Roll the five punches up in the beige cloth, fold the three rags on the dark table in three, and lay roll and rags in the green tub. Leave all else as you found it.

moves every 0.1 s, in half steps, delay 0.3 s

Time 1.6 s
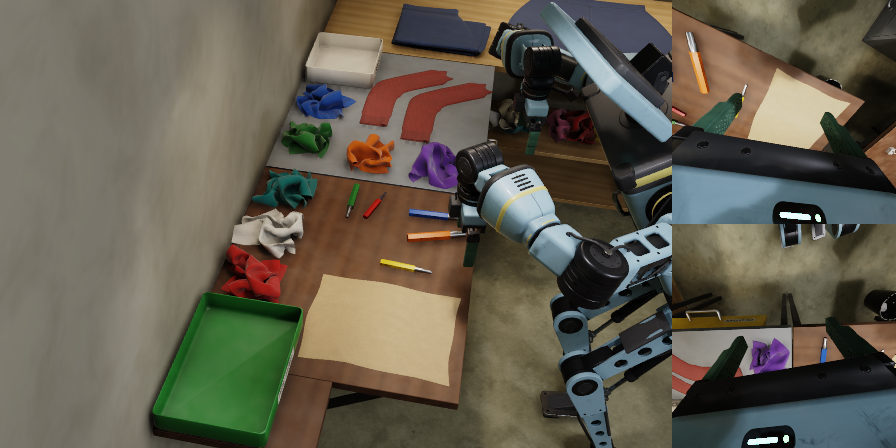C542 R625801672501600500499500400110e623775743 L575799575501600500498500400110e618756511

hold
B501501499
B502505498
B505509496
B507514494
B509519492
B512523491
B514527489
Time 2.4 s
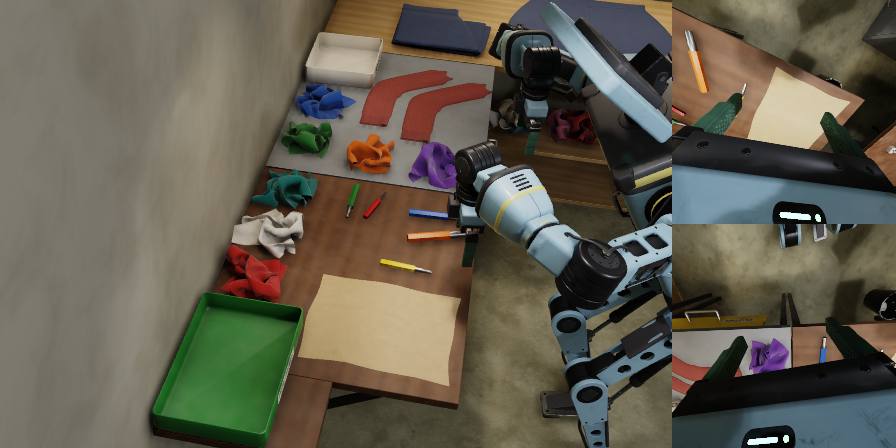C542 R624801670501600500498500400110e623775740 L574799573500600500498500400110e614756508

B515529487
B517532486
B518534485
B519536484
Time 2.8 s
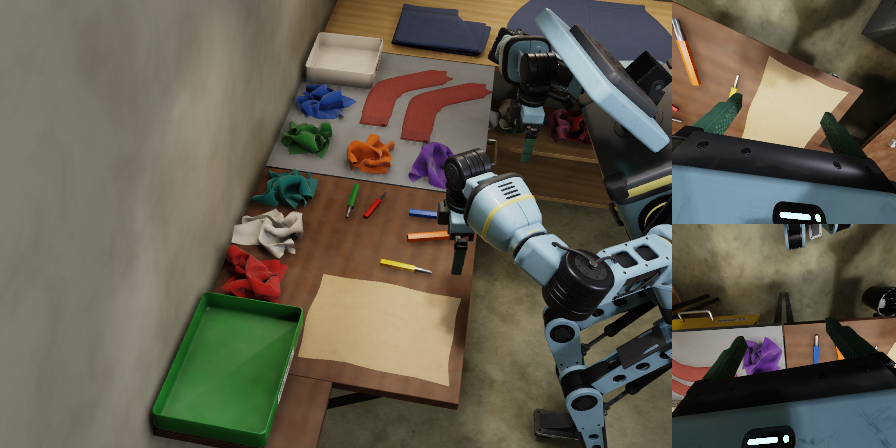C542 R620801662501600500495500400110e621775732 L567799567501600500495500400110e605756500

B519537484
B519538484
B519537484
B519537484
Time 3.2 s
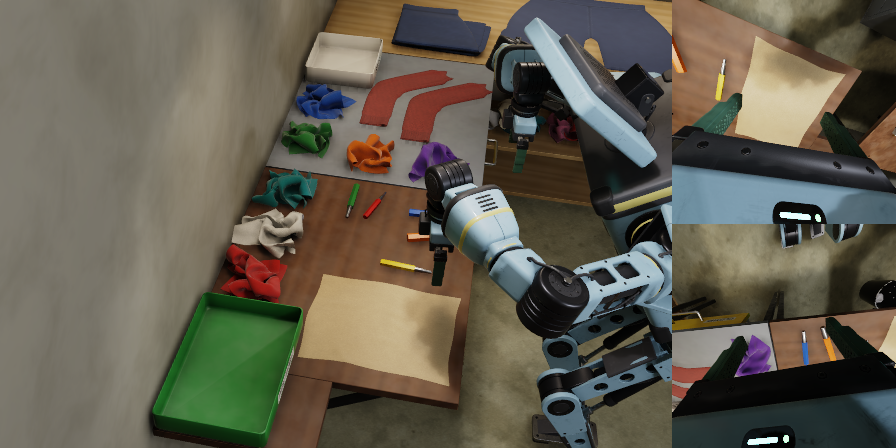C542 R614801652501600500491500400110e618775724 L557799560501600500491500400110e595756492

B518535485
B517533486
B516531487
B514527488
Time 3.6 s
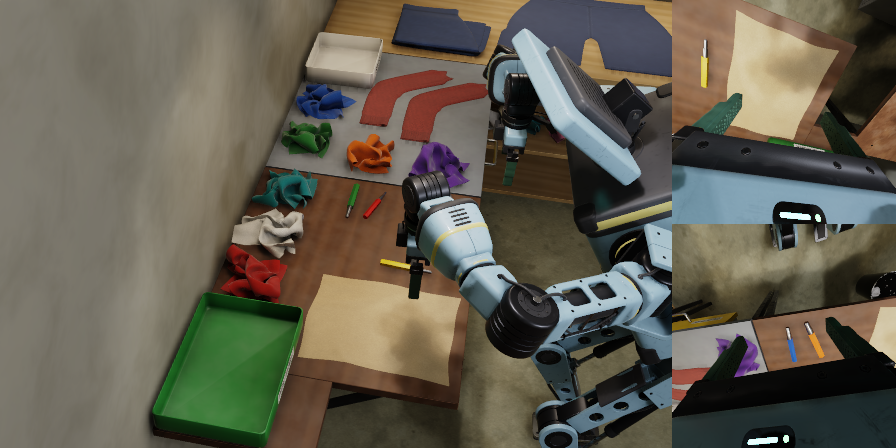C542 R607801640501600500486500401110e615775711 L546799551501600500486500401110e580756482

B512524490
B510520491
B508516493
B506512495
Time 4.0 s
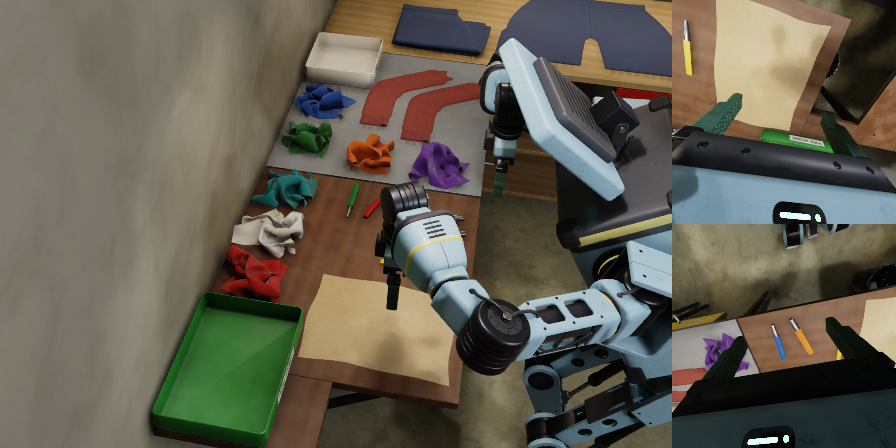C542 R601801631501600500482500402110e611775702 L536799543501600500482501402110e567756473

B504507497
hold
hold
hold
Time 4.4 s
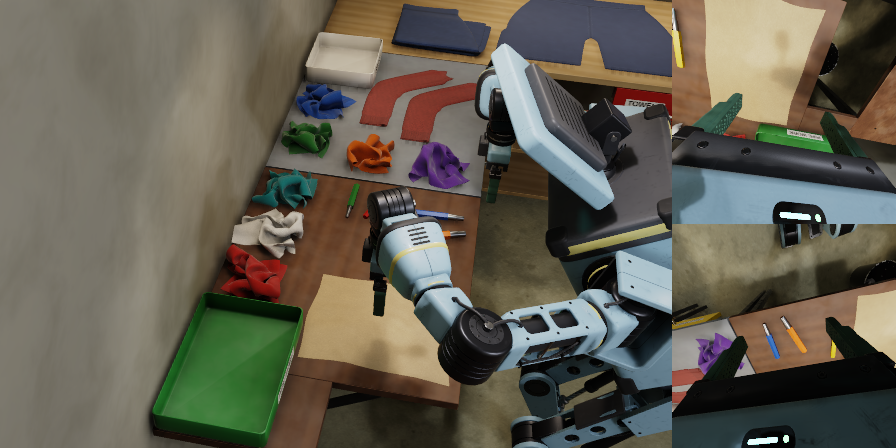C542 R597801626501600500480500402110e609775696 L530799540501600500480501402110e559756469

hold
hold
hold
hold
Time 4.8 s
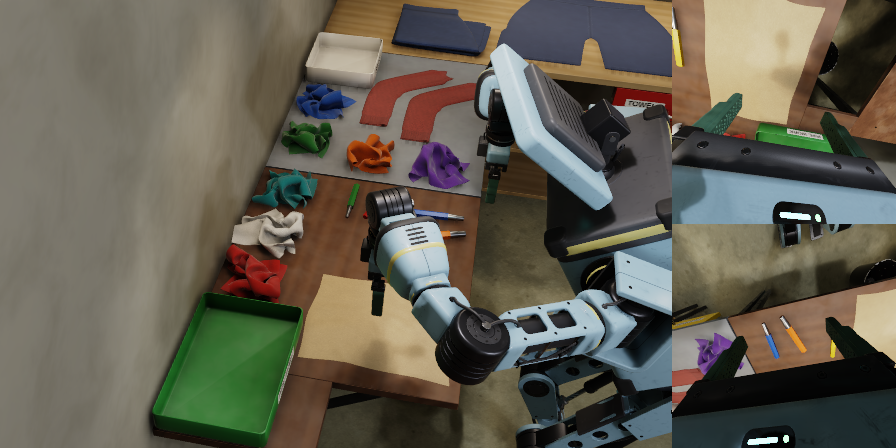C542 R597801626501600500480500402110e609775696 L530799540501600500479500402110e559756469

R492502502500498500495 L504502491500492500496
R483504503500496500487e505494504 L506504478500482500489
R477510504500492500500e510484506 L506504466500474500500
R471512505500490500491e511484507 L509504460500468500493
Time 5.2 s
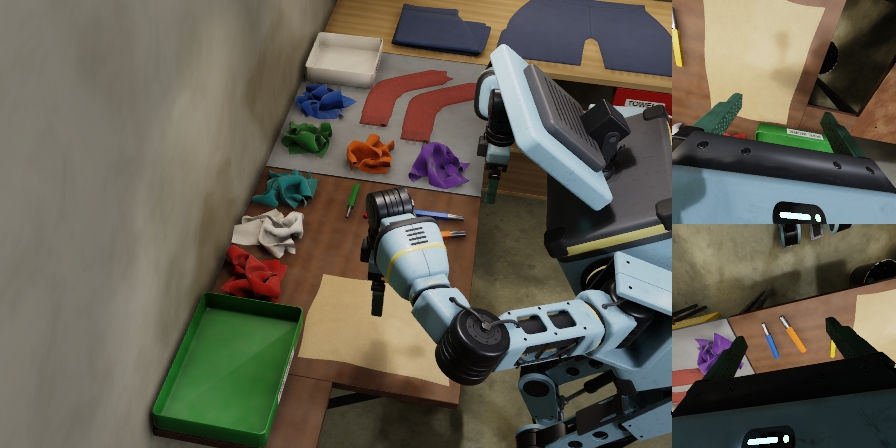C542 R597801626501600500480500402110e609775696 L530799540501600500479500402110e559756469

R467516508500490500500e508490507 L510506457500466500500
R467522508501492502492e506490503 L510506457500466500492
R466524506501492502500e508488507 L509506456500464500500
R466526506498490501491e505492501 L510504457500464500493
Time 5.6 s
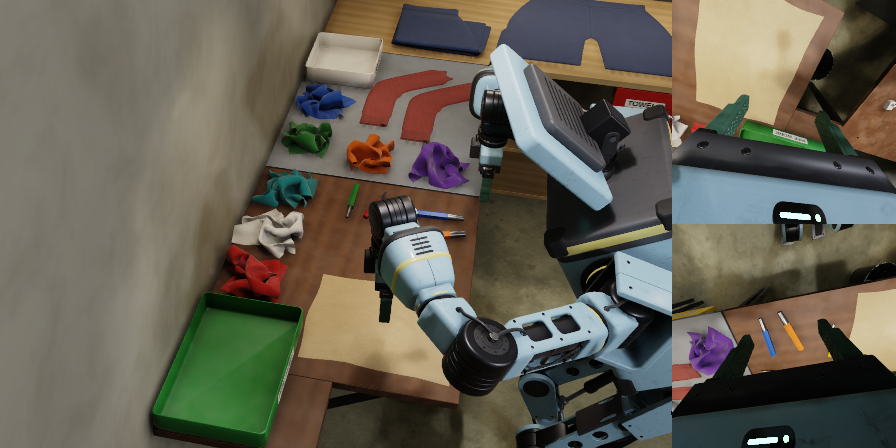C542 R591803627501600500486500401088e611772697 L532800532500600501501501400092e563757461

R469532507500490500500e501508502 L511510456500466500500
R469534507500490500491e496516498 L511508456500466500493
R470534504499490503500 L510502457500466500500
R473540504501490502492 L510508457499464498492
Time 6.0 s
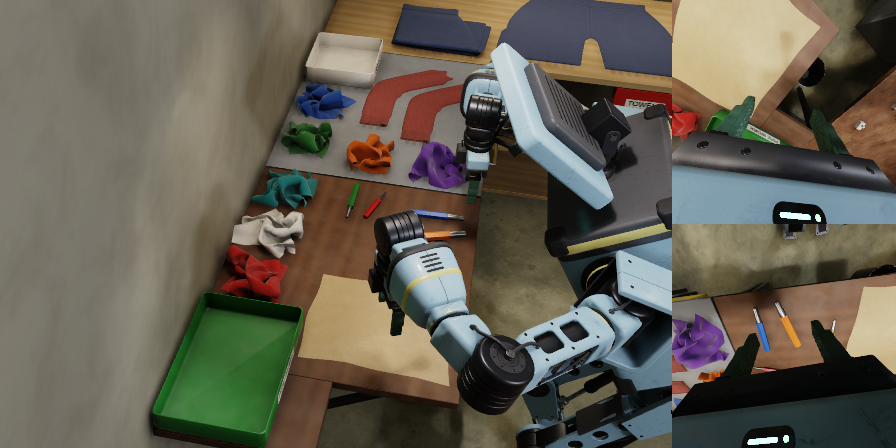C542 R585808628501600500492500400071e612771698 L533801524500600501524501403077e567758455

R474540506501490502500 L510506457500464500500
R474542503500492500492 L509506456500466500493
R478544501500492500500 L510506457500466500500
R479546503500490500500 L510506457500466500493
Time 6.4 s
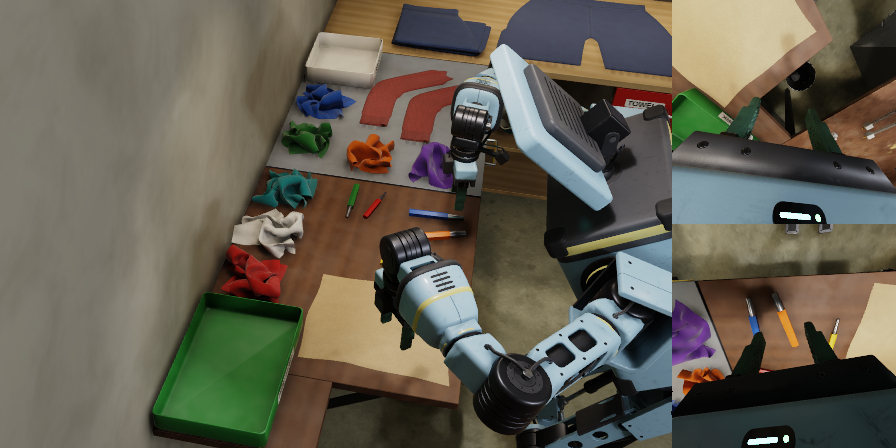C542 R578817629500600500500500400054e611776697 L536803514500600501551500414062e575761446

R481546504499490503500 L511506456500466500500
R483548503499492503500 L511506456499464498493
R486550504500494500500 L509506456497464499500
R488550500 L508506458498466501494
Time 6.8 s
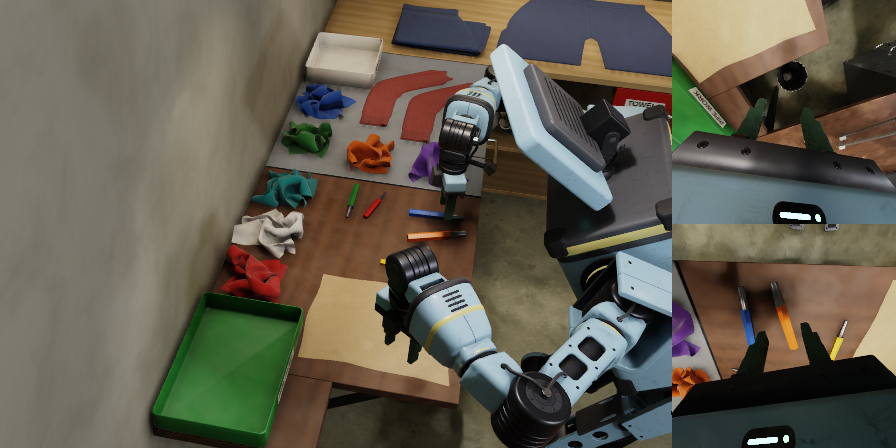C542 R574826630501600500506500400046e610780697 L538804505500600501569501428048e580763441

R491544501 L508506463500470500500
R496536500e502510499 L509506467500474500500
R498528501 L506504475500480500500
R498520501 L504502484500488500500
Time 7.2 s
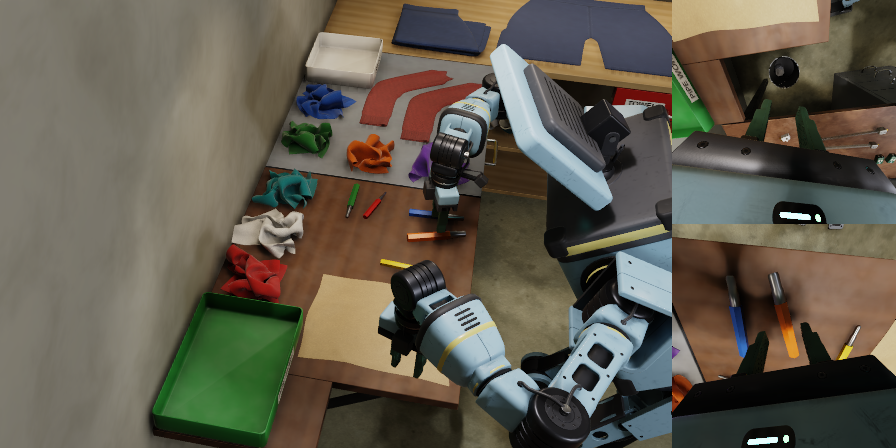C542 R570838630500600500511500401046e610787696 L540805495500600500587500451035e588766435

R500512500 L502502492500494500500
L501500497500498500497
R500500500 L500500500500500500497
hold
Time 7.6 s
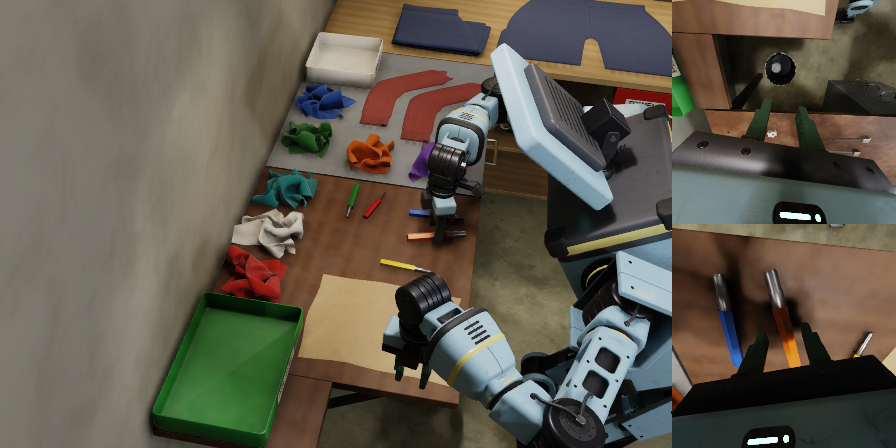C542 R570843630500600500511500401046e611788696 L541806491500600500592500462035e591767433

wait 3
R500504500
R500506500
R500508500
R500508500
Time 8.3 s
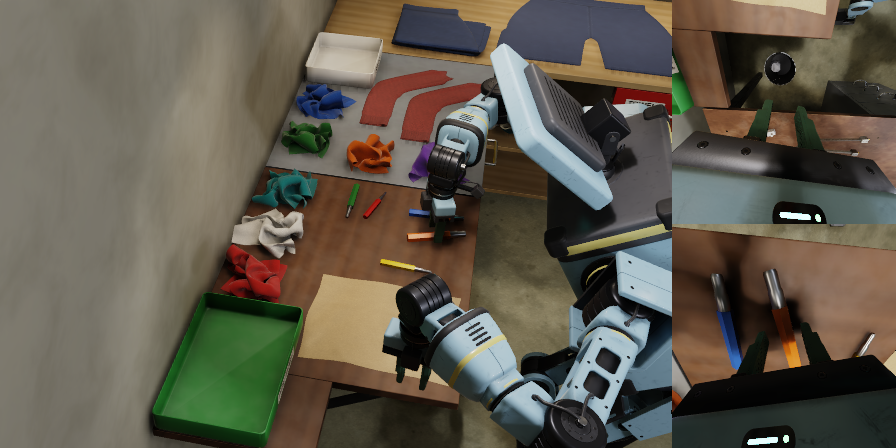C542 R570843630500600500511500401046e611788696 L541806490500600500593500463032e591767433

R500508500
R500506500
R500506500
R500508500
